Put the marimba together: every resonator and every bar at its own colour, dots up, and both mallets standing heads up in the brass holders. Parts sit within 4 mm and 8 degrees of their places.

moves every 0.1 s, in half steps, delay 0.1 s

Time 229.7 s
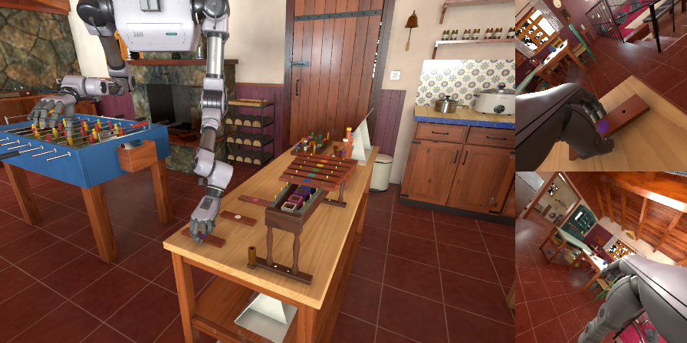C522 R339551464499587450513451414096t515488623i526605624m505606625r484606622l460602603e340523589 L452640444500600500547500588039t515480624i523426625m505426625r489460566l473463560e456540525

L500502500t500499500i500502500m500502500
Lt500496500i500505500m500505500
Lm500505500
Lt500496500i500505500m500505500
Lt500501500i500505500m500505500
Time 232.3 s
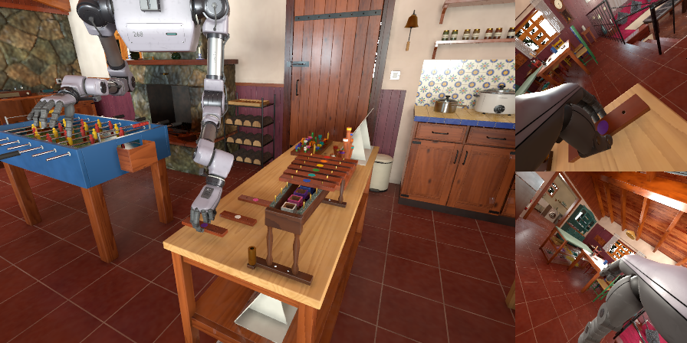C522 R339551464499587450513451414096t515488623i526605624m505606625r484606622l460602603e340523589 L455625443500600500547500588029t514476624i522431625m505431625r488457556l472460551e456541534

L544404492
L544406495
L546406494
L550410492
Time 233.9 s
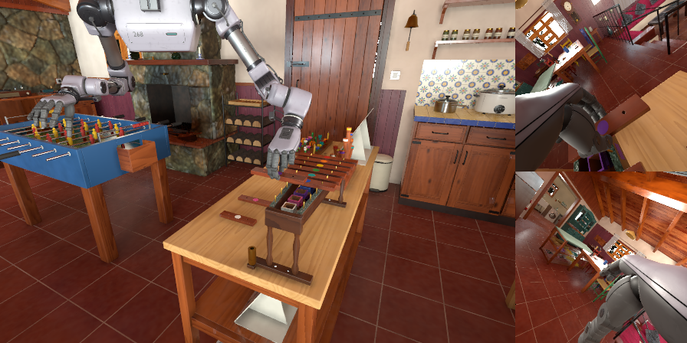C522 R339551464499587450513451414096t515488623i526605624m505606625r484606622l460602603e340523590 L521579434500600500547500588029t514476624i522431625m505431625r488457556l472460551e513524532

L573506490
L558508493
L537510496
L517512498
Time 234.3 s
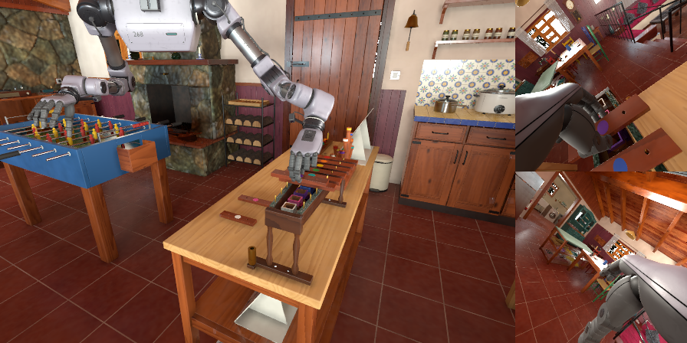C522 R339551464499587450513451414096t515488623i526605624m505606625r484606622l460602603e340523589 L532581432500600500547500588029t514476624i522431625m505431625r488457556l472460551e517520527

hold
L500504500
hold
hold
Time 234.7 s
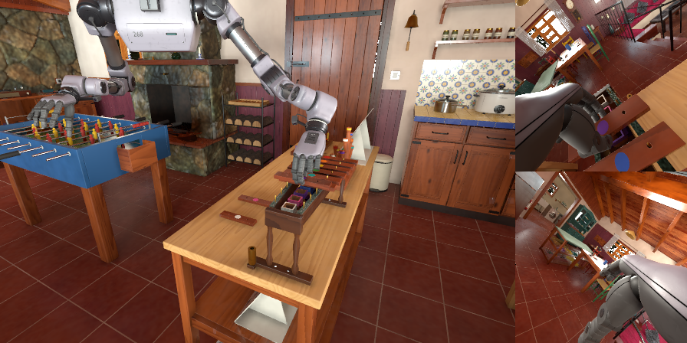C522 R339551464499587450513451414096t515488623i526605624m505606625r484606622l460602603e340523589 L532582432500600500547500588029t514476624i522431625m505431625r488457556l472460551e517520527

hold
L499504499501502499500
L497508497
L497510497500502497500
L500510500
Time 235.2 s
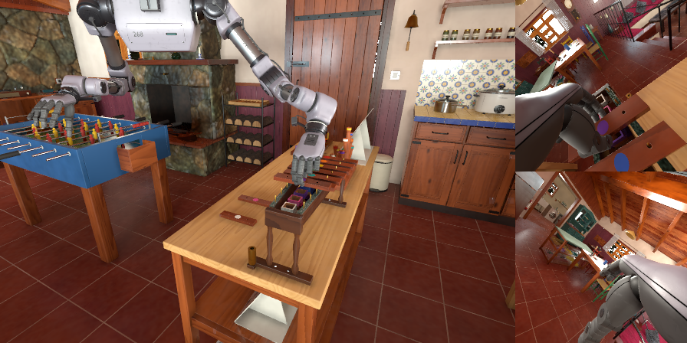C522 R339551464499587450513451414096t515488623i526605624m505606625r484606622l460602603e340523589 L532583432501600501548499588029t514476624i522431625m505431625r488457556l472460551e516521525

L500510500
L500510500
L500512500
L500512500
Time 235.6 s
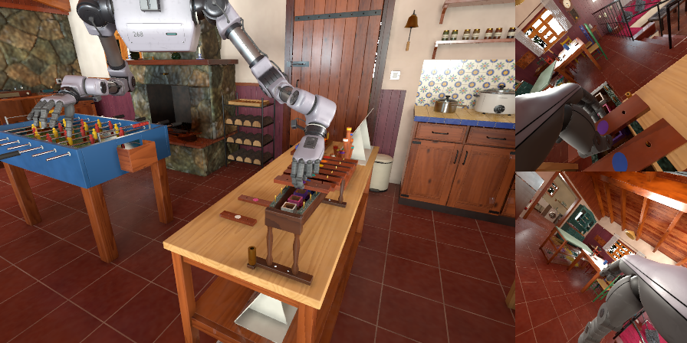C522 R339551464499587450513451414096t515488623i526605624m505606625r484606622l460602603e340523589 L532586432501600501548499588029t514476624i522431625m505431625r488457556l472460551e515521525

L500512500
L500510500
L500510500
L500508500
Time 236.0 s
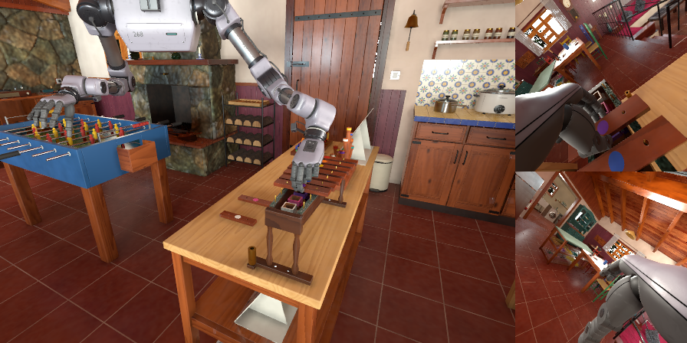C522 R339551464499587450513451414096t515488623i526605624m505606625r484606622l460602603e340523589 L532588432502600501548499588029t514476624i522431625m505431625r488457556l472460551e513522524

L500506500
L500504500
hold
L500502500
L500500500
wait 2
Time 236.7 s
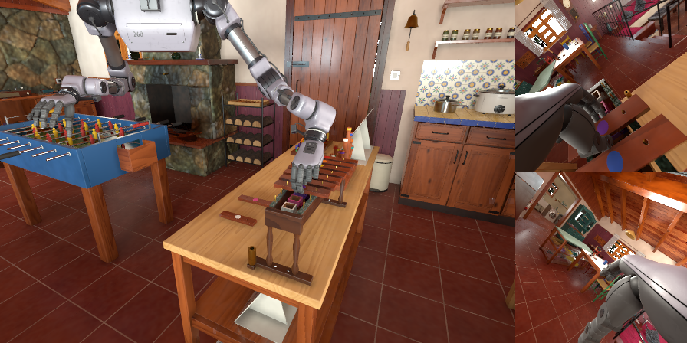C522 R339551464499587450513451414096t515488623i526605624m505606625r484606622l460602603e340523589 L532589432502600501548499588031t514477624i522431625m505431625r488457556l472460551e513522524

hold
hold
hold
Lt501492499i500504500m500504499
Lt500499500i500501500m500501500
Lt500501500i500499500m500499500
hold
Lt500501500i500499500m500499500
Li500499500m500499500
Lt500502500i500498500m500498500
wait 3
L500492500t500502500
L500480500
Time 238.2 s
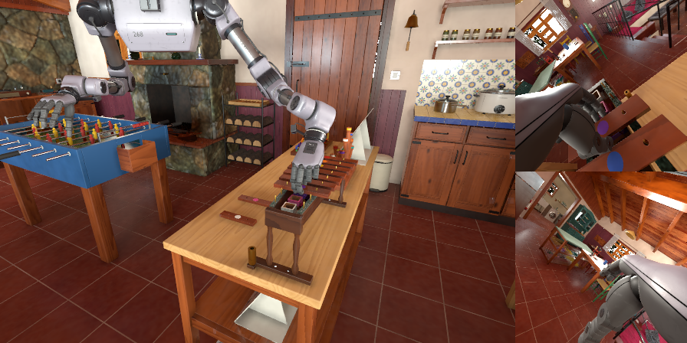C522 R339551464499587450513451414096t515488623i526605624m505606625r484606622l460602603e340523589 L532589432502600501548499588036t514479624i523428625m505428625r488457556l472460551e513522524

L498460507t500501500m500499500r500501502l500501502
L494440517t501500500i500499500r500502506l501502505
L483444543m500499500r500503507l501503506
L468468575r500502506l500502505
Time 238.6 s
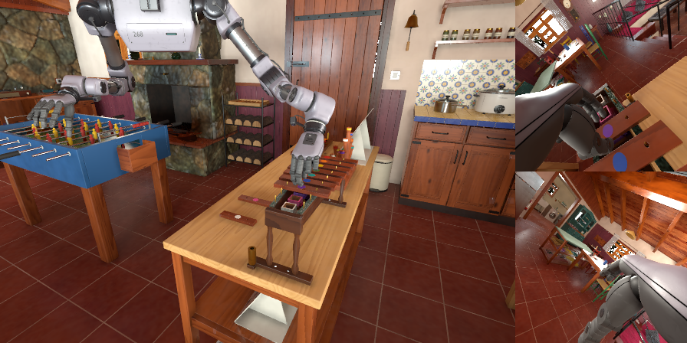C522 R339551464499587450513451414096t515488623i526605624m505606625r484606622l460602603e340523589 L531579434502600500548499588038t515480624i523428625m505427625r488459560l473462554e520518533

L456494597t500501500i500498500m500498500r500501504l500500504
L452508604r500500503
L453522600500500503500i500499500m500499500
L453538597l500500501
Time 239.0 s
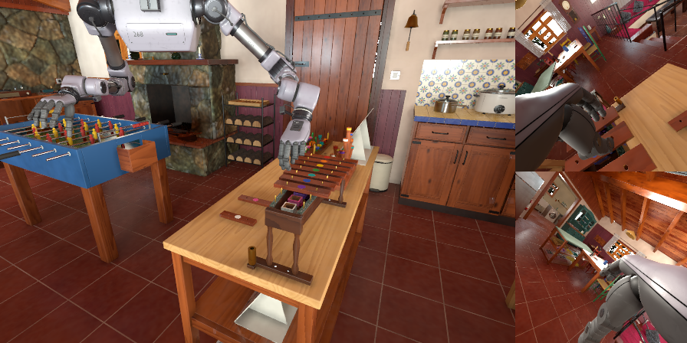C522 R339551464499587450513451414096t515488623i526605624m505606625r484606622l460602603e340523589 L522577454502600501548498588040t515481624i523426625m505426625r489460565l473462559e529508555

L456550591500498503500
L459558589
L462566586
L462570580
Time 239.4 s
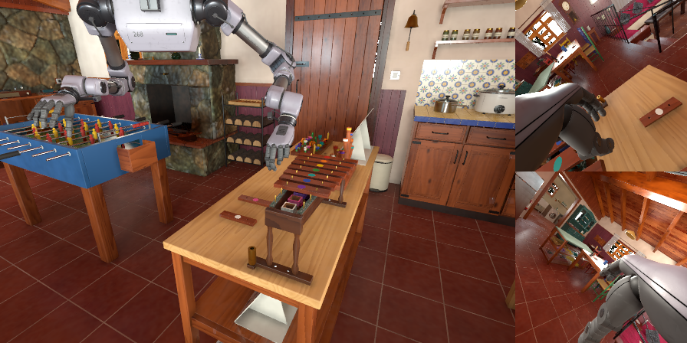C522 R339551464499587450513451414096t515488623i526605624m505606625r484606622l460602603e340523589 L513588474501600500547499588040t515481624i523426625m505426625r489460566l473462559e525507570

L464574579
L465576578501500501500
L466576575
L466576575
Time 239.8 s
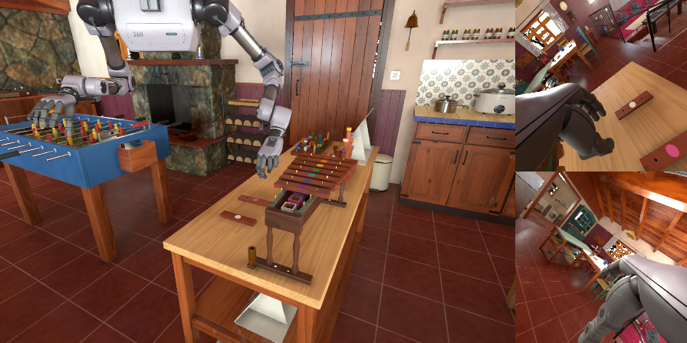C522 R339551464499587450513451414096t515488623i526605624m505606625r484606622l460602603e340523589 L505604491500600501547499588040t515481624i523426625m505426625r489460566l473462559e511514581

L467574571499500501500
L469572567
L476568551
L487560528
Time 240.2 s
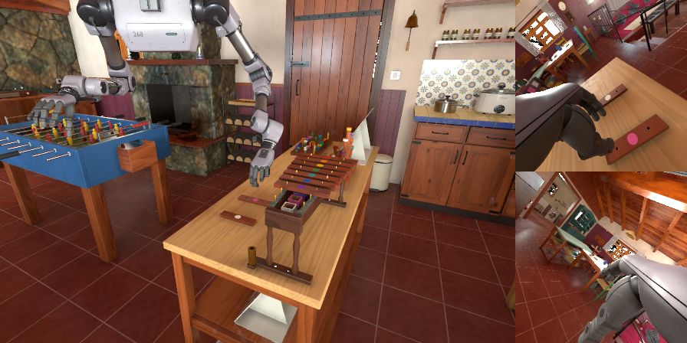C522 R339551465499587450513451414096t515488623i526605624m505606625r484606622l460602603e340523589 L498622507500600500547500588040t515481624i523426625m505426625r489460566l473462559e500519585

L495546510
L497528503
L501512501
L501504501
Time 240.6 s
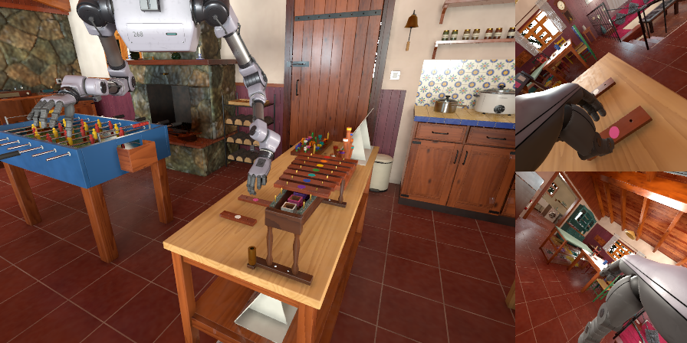C522 R339551464499587450513451414096t515488623i526605624m505606625r484606622l460602603e340523589 L497629508500600500547500588040t515481624i523426625m505426625r489460566l473462559e497522583

hold
hold
hold
L499512499500498500500
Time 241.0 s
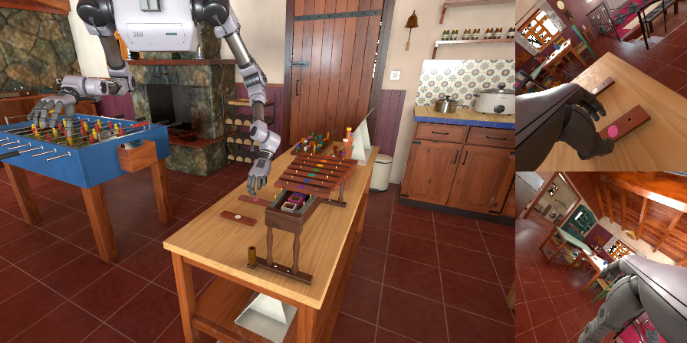C522 R339551464499587450513451414096t515488623i526605624m505606625r484606622l460602603e340523589 L497629508500600500547500588040t515481624i523426625m505426625r489460566l473462559e497522583

L499524499
L497534497
L499540499
L499534499
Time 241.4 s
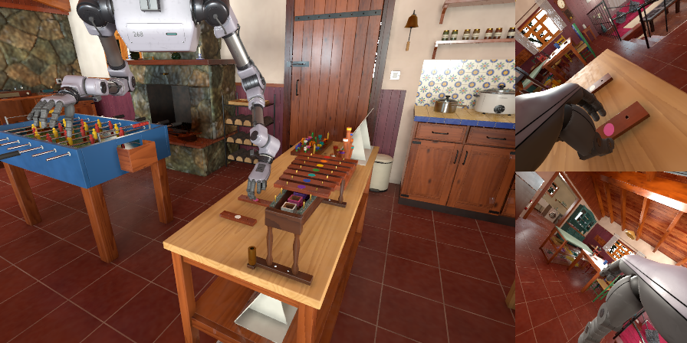C522 R339551464499587450513451414096t515488623i526605624m505606625r484606622l460602603e340523589 L497637508500600500546500589040t515481624i523426625m505426625r489460566l473462559e494526578

L500522500
L501510501
L500504500
hold
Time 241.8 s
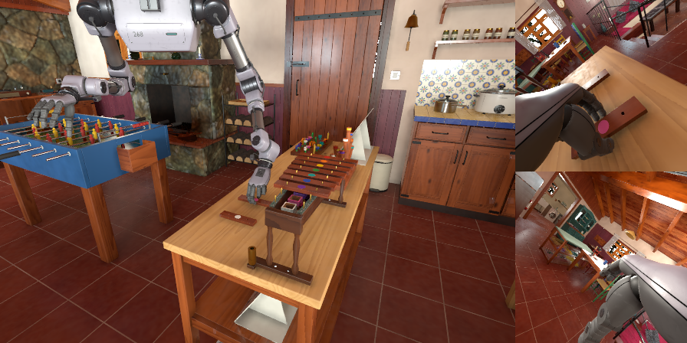C522 R339551464499587450513451414096t515488623i526605624m505606625r484606622l460602603e340523589 L497639508500600500546500589040t515481624i523426625m505426625r489460566l473462559e493528576

Lt500497500i500503500m500504500
Lt500495500i500505500m500505500
Lm500505500
Lt500496500i500505500m500505500
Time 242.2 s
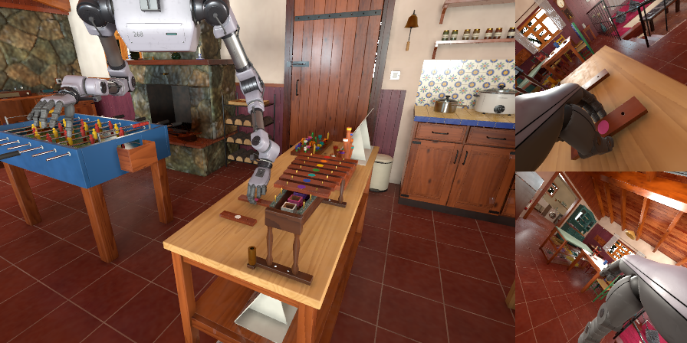C522 R339551464499587450513451414096t515488623i526605624m505606625r484606622l460602603e340523589 L497639508500600500546500589033t515477624i523430625m505430626r489460566l473462559e493528576

Lt500501500i500505500m500501500
Lt500498500i500501500m500502499
Lt501491498i500503499m500504498r500500499l500500499
Lt501483496i500505498m500507497r500500497l500500497
Lt502482496i499507498m500508498
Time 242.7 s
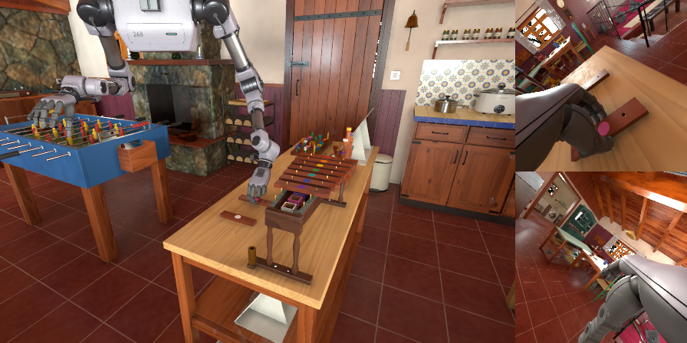C522 R339551464499587450513451414096t515488623i526605624m505606625r484606622l460602603e340523589 L497639508500600500546500589031t515477624i522431625m505431625r489460565l473462559e493528576

Lt501483496i499508498m500509497r500500497
Lr500500497l500500498
Ll500500498
Lr500500497l500500498
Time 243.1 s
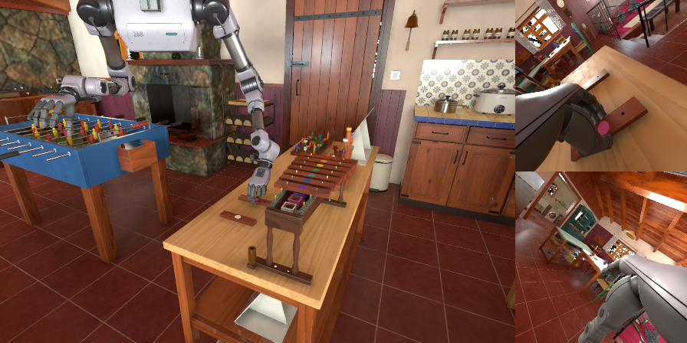C522 R339551464499587450513451414096t515488623i526605624m505606625r484606622l460602603e340523589 L497639508500600500546500589029t515476624i522431625m505432625r489460561l473462556e493528576

L500492500r500499497l500499498
L500482500
L503460497r500499498l500499498
L503434492
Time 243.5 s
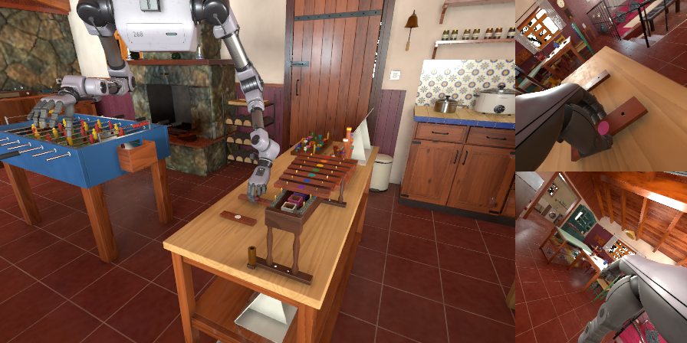C522 R339551464499587450513451414096t515488623i526605624m505606625r484606622l460602603e340523589 L497635508500600500546500589029t515476624i522431625m505432625r488459558l473461553e494526579

L505414487
L507404480r500499499l500499498
L510398475
L510394472
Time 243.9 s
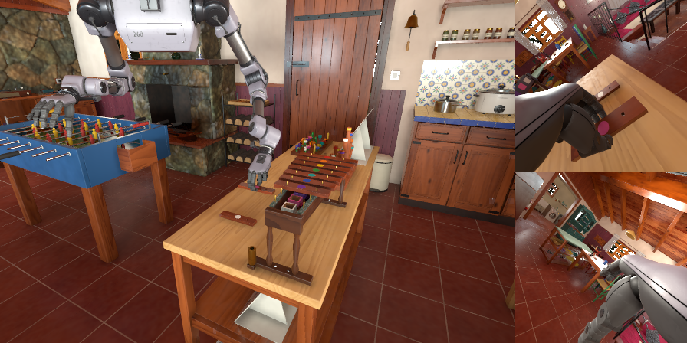C522 R339551464499587450513451414096t515488623i526605624m505606625r484606622l460602603e340523589 L499615504500600500546500589029t515476624i522431625m505432625r488458557l472460551e503516587

L510396469
L513402464
L516406453
L520414441
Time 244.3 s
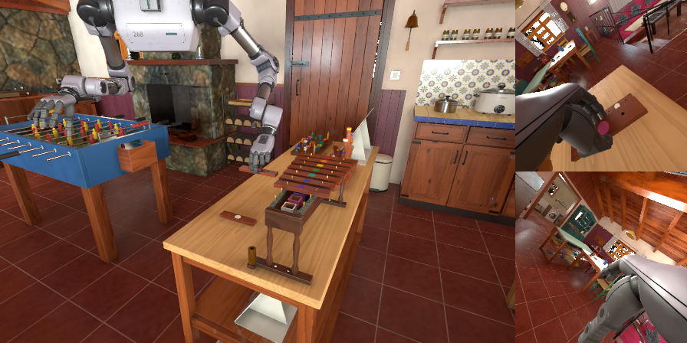C522 R339551464499587450513451414096t515488623i526605624m505606625r484606622l460602603e340523589 L501596498500600500546500589029t515476624i522431625m505432625r488458556l472460551e519503585

L523426427
L528440418500502500500
L531456409
L535470402
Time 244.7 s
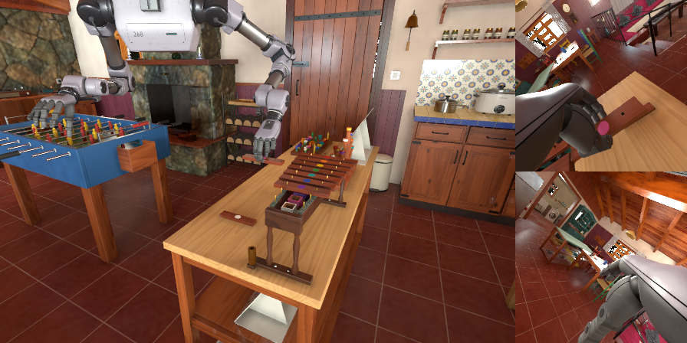C522 R339551464499587450513451414096t515488623i526605624m505606625r484606622l460602603e340523589 L506581482500600501547500588029t515476624i522431625m505432625r488458556l472460551e532496571

L536484400
L534494401
L534498398499500499500
L536500397
